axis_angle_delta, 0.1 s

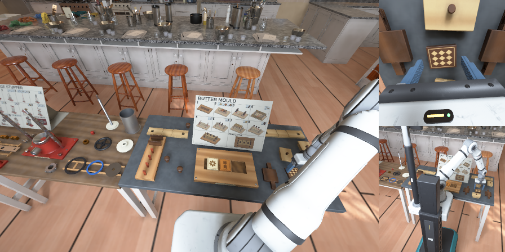R 423 -365 843, 0 0 -100, -8 100 0, 80. Base. Camera 4 157 1563, 69 6 -72, 8 -100 0

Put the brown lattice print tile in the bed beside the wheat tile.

position: 0.0 0.1 -1.4
